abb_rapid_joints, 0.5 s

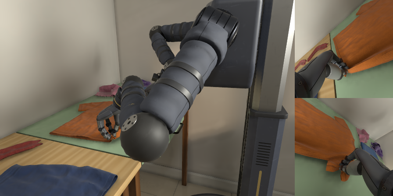R joints 89 20 -126 136 39 -97 146, 353 -98 841, 1 0 -100, 94 -34 0, 0, tips 17 42 125, 23 53 127, 8 51 126, -12 47 122, -27 49 109. L joints 26 54 -55 133 17 -81 67, 418 192 828, 0 0 -100, -100 -1 0, 0, tips 13 -39 124, 22 -50 125, 3 -49 125, -13 -47 122, -28 -49 109. Torso joints 685. Base. Camera 35 823 1201, 33 -89 -31, -94 -34 -4
T_ROB_R: MoveAbsJ [89.0,20.0,-126.3,136.3,39.2,-96.9,146.0], vmax, fine, tool0;
T_ROB_R: g_MoveTo 0.0;
T_ROB_R: Set_thumb [17.5,41.8,125.5];
T_ROB_R: Set_index [22.6,53.3,126.5];
T_ROB_R: Set_middle [8.0,51.1,125.9];
T_ROB_R: Set_ring [-12.5,46.6,122.0];
T_ROB_R: Set_little [-27.2,48.8,109.3];
T_ROB_L: MoveAbsJ [25.7,53.6,-55.2,132.7,17.0,-80.9,66.6], vmax, fine, tool0;
T_ROB_L: g_MoveTo 0.0;
T_ROB_L: Set_thumb [13.3,-38.8,124.1];
T_ROB_L: Set_index [21.8,-49.6,125.4];
T_ROB_L: Set_middle [2.6,-49.4,125.0];
T_ROB_L: Set_ring [-12.5,-47.2,122.0];
T_ROB_L: Set_little [-27.8,-49.0,109.3];
Set_torso [685.3];
Set_base [0.0,0.0,0.0];

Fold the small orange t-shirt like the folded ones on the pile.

T_ROB_R: MoveAbsJ [95.7,24.8,-123.6,136.9,43.6,-89.4,136.3], vmax, fine, tool0;
T_ROB_R: Set_thumb [21.6,86.3,99.3];
T_ROB_R: Set_index [19.0,26.8,112.8];
T_ROB_R: Set_middle [4.7,38.4,118.9];
T_ROB_R: Set_little [-27.1,48.8,109.3];
T_ROB_L: MoveAbsJ [29.7,53.1,-54.3,131.7,23.6,-83.3,64.8], vmax, fine, tool0;
T_ROB_L: Set_thumb [20.8,-80.2,99.1];
T_ROB_L: Set_index [17.9,-25.5,112.4];
T_ROB_L: Set_middle [5.2,-38.0,118.2];
T_ROB_L: Set_ring [-12.5,-47.8,121.9];
T_ROB_L: Set_little [-27.8,-48.9,109.3];
Set_torso [684.4];
Set_base [-0.1,0.0,0.0];
